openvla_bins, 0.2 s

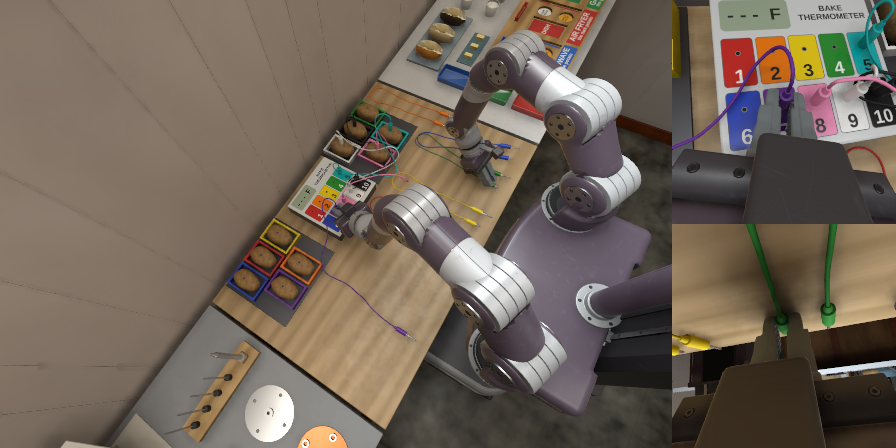R 472 -134 1083, 58 64 51, 62 -75 24, 12. L 9 -40 1048, -42 -28 86, 76 -63 17, 12. Base. Camera 1017, -12 -38 -92

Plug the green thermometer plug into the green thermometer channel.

128 128 128 128 128 128 0 130 131 134 128 128 128 0 128 128 128
